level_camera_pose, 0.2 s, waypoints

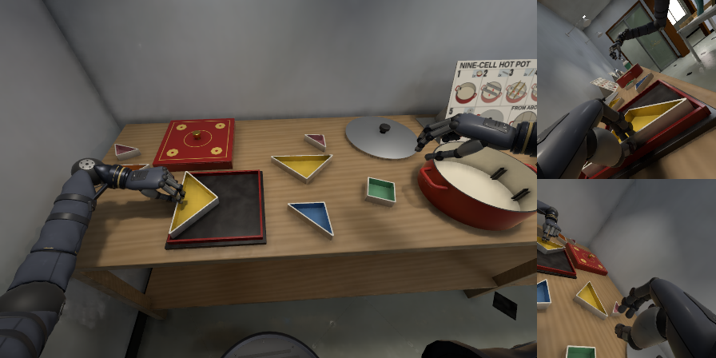R 373 333 391, -37 87 33, -65 -50 58, 15, tips 15 32 125, 24 62 126, 6 62 125, -10 40 66, -21 39 60. L -267 513 384, 51 86 4, -85 52 -5, 0, tips 15 -38 124, 24 -54 125, 7 -54 125, -10 -42 56, -22 -41 51. Base. Camera 559, 0 74 67, 100 0 0
R593583348463587533435450558015t500500500i500500500m500500500r500500500l500500500 L433628346551586504415552495000t500500500i500500500m500500500r500500500l500500500 B500500500

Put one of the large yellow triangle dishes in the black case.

L433628346551586504414552496002t500502500i500499500m500499500r501501501l501501501 B500500499
